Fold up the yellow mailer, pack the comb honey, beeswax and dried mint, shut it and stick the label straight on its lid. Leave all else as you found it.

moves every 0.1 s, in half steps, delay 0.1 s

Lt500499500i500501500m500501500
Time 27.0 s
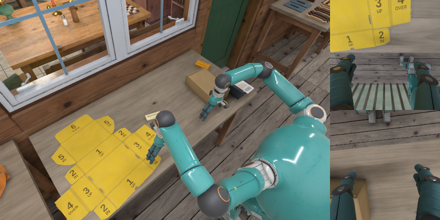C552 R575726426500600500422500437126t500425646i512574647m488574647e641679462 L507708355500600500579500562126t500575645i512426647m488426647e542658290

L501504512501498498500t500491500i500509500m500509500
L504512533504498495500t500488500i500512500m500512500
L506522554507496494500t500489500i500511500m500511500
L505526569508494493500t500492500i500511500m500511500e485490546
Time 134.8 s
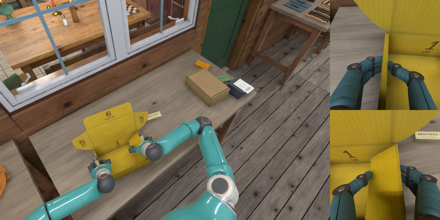C552 R475737378464574557586503551057t500462645i512536647m488536647e555709389 L429739352462566564586500551003t500510643i512490645m488489645e396686267

hold
R499502502501500498500t500500501m500495500
R501504503504500497500i500500501e497490501
R504504502508500497500i500499500m500499500e494482499
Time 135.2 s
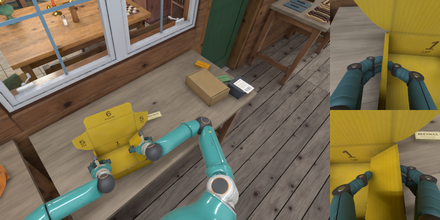C552 R475738378465574557586501551056t500462645i512536647m488535647e555708389 L429739352462566564586500551003t500510643i512490645m488489645e396686267

R504504502509500495500t500511498i500492499m500494499
R505506504507500494500t500522495i500484497m500487497e496484500
R505506504506502496500t500517497i500488498m500488498
R503504504506502496500t500515497i500485497m500485497e495482502
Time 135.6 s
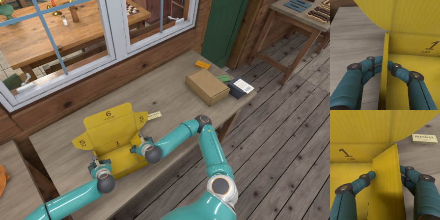C552 R477739379468572562586496550034t500477643i512528646m488527645e554705389 L429739352462566564586500551003t500510643i512490645m488489645e396686267

R501504503506500496500t500510498i500484497m500484497
R501504503507500494500t500510497i500483496m500484496e495482502
R502504501507500494500t500510497i500483496m500485496
R502506501506500496500t500512497i500484496m500486497e492484498
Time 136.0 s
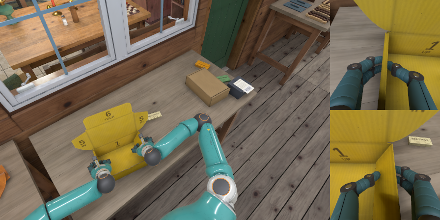C552 R478739380471569566586490549022t500482643i512521645m488519644e552701389 L429739352462567564586500551003t500510643i512490645m488489645e396687266

R502506501506500496500t500513496i500485496m500487497e492482498
R502506501505500498500t500515495i500484495m500487496e496484500
R501506503504500500500t500516494i500484495m500486496e496488498
R503506504500500504500t500516494i500483495m500486496e507488499
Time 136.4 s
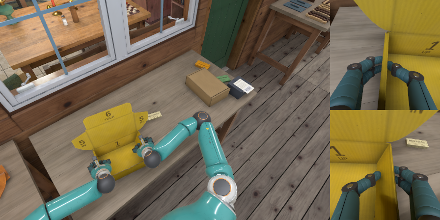C552 R479740380472567569586486548015t500485643i512517645m488515644e551698389 L429739352462567564586500551003t500510643i512490645m488489645e396686266

R503504504495500511500t500517493i500483494m500486495e520488500
R504504502491498514500t500517493i500483494m500486496
R504504502491498515500t500518492i500483494m500485495
R504502502491500515500t500518491
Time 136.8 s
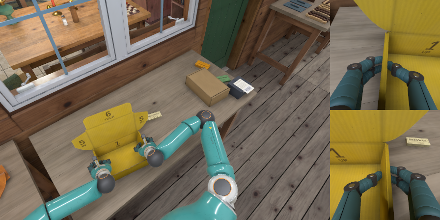C552 R480740381466567566587496549007t500488643i512512644m488511644e557696390 L429739352462566564586500551003t500510643i512490645m488489645e396686266

R504500502490500517500t500519491i500485494m500486495
R504500502490500517500i500486495m500486495
R504500502491500515500
R503498504493500510500
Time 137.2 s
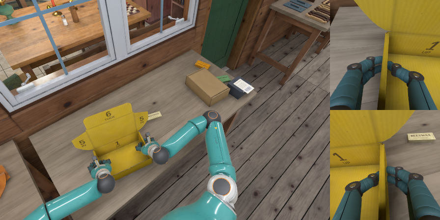C552 R480740381458567562587509549003t500488643i512508643m488510643e565697390 L429739352462566564586500551003t500510643i512490645m488489645e396686266

R501500503497500505500t500520490m500486495 Lt500481489i500514493
R499500502501500498500
R498502499505500494500
R498502499507500490500
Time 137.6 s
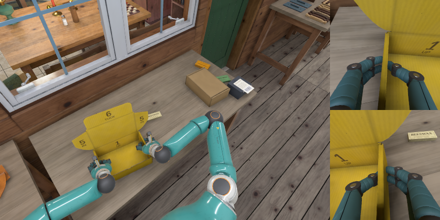C552 R481740381459567562587508549003t500488644i512508644m488509644e565697390 L429739352462567564586500551003t500510643i512490644m488489645e396686267

R498504499507500486500
R498504499505500489500
R500504500503500495500
hold
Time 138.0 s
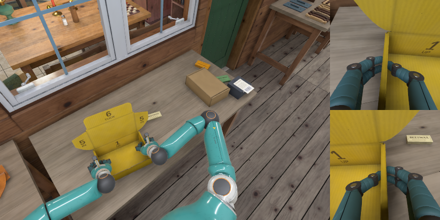C552 R480740381463567565587500549003t500489644i512509644m488509644e560697390 L429739352462567564586500551003t500510643i512490644m488489645e396686267

hold
R498506499503502495500t500516492i500490496m500490496 L500506500496502503500t500485492i500510496m500509496
R498508499504502491500t500513494i500493498m500493498 L500510500494504508500t500489494i500507498m500507498
R496510498505502489500t500510496i500494499m500495499 L500512500493504510500t500491496i500506499m500505499
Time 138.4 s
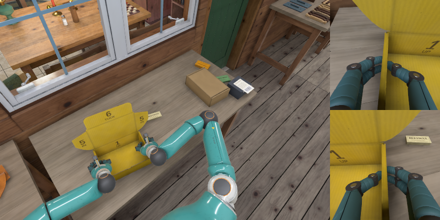C552 R480740381466567566588496548004t500489644i512510645m488509644e558697390 L429740352461566564587504550003t500510643i512489645m488489645e397686267

R496512498505502489500t500508497i500495499m500495499e472496498 L500514500493506510500t500493497i500505499m500504500
R497518501t500506497i500495498m500496499 L500518500t500494497m500503499
R499522502500500496500t500505498 L498522499t500496498m500503499
R499524502t500504499 L498524499t500497499
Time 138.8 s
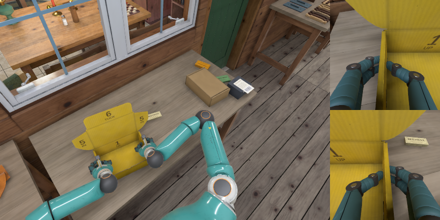C552 R480741381470566569588491547005t500489643i512512646m488510645e554697390 L430741352459566563588509547005t500510642i512487646m488488646e397687269

R500524500t500503499i500495498m500496499 L498524499497500501500i500506498m500503499
R500526500 L498528499t500497499m500502499
R500528500 L498530499498500499500t500498499
R499528502i500496499m500497499 L498528499i500505498m500503498
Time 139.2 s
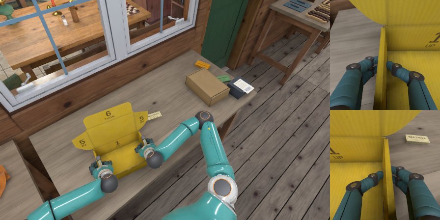C552 R480743381471567568588490547005t500489643i512513646m488511646e554698390 L430743352459567562587510548006t500510643i512487646m488488646e397687270

Li500505498
R501522503 L496524500t500498500m500504499
hold
hold
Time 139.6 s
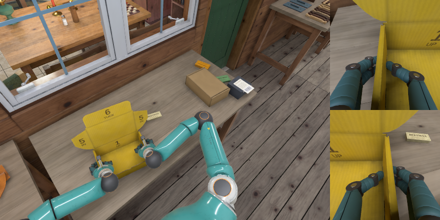C552 R480744381472569567588490546006t500490643i512513646m488512646e553698389 L430743352459568560587510548006t500510643i512486646m488487646e398687271

R500524504 L496526500i500505498
R500530504 L496532500
R502536505 L496536500
R502538505 L494540499
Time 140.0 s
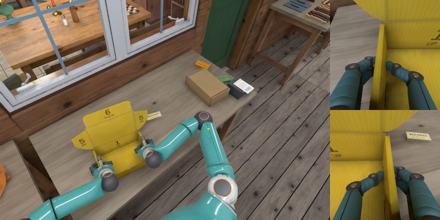C552 R480744380473569567588490546006t500491643i512514646m488513646e553698389 L430744352459569560587510548006t500509643i512485646m488486646e398688271

R502538505m500495498 L493538501
hold
L491532500
hold
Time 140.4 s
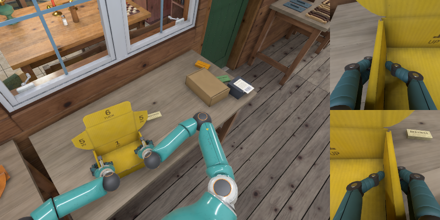C552 R480746380475570567589489545006t500491643i512515647m488514646e551699389 L431745352458569558586511549006t500508643i512484646m488486646e398689273

Ri500494498m500495498 Lt500499499i500508498m500506498
R504522506i500497499m500498499 L491526500t500494497i500512496m500510496
R504520506504492511500t500499500i500501500m500501500 L491524500510508498500t500492496i500513495m500512495
R504516506t500498500i500502500m500502500 L492520498511508494500t500491496i500514495m500513495
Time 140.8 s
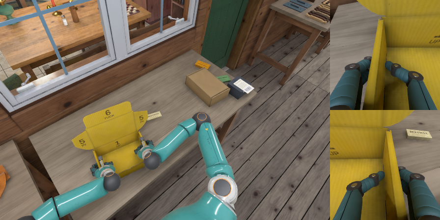C552 R479746380474569567589489545007t500491643i512516647m488515646e551699389 L431746352457569558586512549005t500507642i512484646m488486646e399689273

R505512504503494512500t500496500i500503500m500503500 L492516498514508493500
R505506504503494512500t500495501i500503500m500503500 L493512497514508493500
R504502506501494512500t500487502i500510500m500510500 L493510497513508491500i500514495
R506486507499494513500t500479502i500519499m500520499 L493506497513508491500
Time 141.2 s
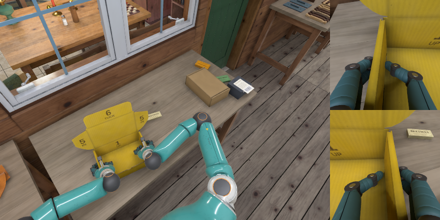C552 R479746380472569567589492545018t500485643i512521647m488520647e552700389 L431745352459569559586508551004t500507642i512485646m488486646e398689272

R506466505495494511500t500475502i500519500m500521500 L494502495513510491500e484500459
R506448507487494505500m500514500 L492500494513510491500
R507438508476494500500i500506500 L489500495512510493500
R505438509468494494500t500496500
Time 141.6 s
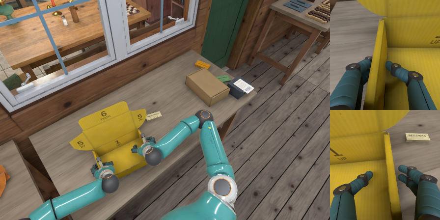C552 R480736380471574561589497545060t500462645i512539647m488539647e556693390 L430745351462568562587503550004t500508643i512487646m488487646e397688269

R500444504466496488500t500498500 Li500511496
R503452504467496485500
R511456505468496483500
R537464511473490483500
